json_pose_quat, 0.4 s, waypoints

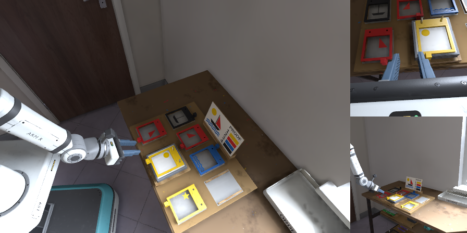R 515 135 880, 70 30 -64, 40 -92 0, 33. Base. Camera 657 -212 1548, 3 59 -81, 100 -5 0
{"arm": {"position": [0.515, 0.135, 0.880], "rotation": [0.085, -0.888, -0.184, -0.413], "gripper": 0.033}, "base": [0.000, 0.000, 0.000]}

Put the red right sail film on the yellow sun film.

{"arm": {"position": [0.484, 0.197, 0.866], "rotation": [0.084, -0.896, -0.187, -0.394]}}
